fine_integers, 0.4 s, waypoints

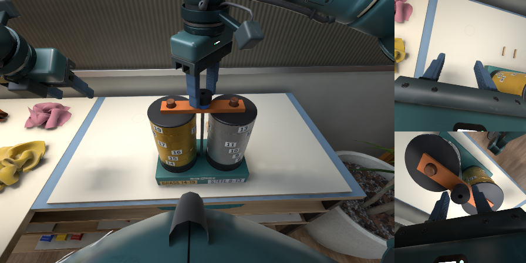R 401 -25 278, 1 -1 -100, -77 64 -1, 46. L 439 265 264, 54 0 -84, 0 -100 0, 60. Base. Head -2 47. Camera 109 -3 480, 68 -2 -73, -3 -100 0
40099,-2468,27820,-13326,28387,-142,4629,43888,26526,26432,30125,17,8761,6017,0,0,0,-347,8191

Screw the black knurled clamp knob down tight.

39897,-2461,27721,-13294,28403,-150,3186,43876,26503,26441,30126,16,8760,6017,-15,0,0,-336,8189
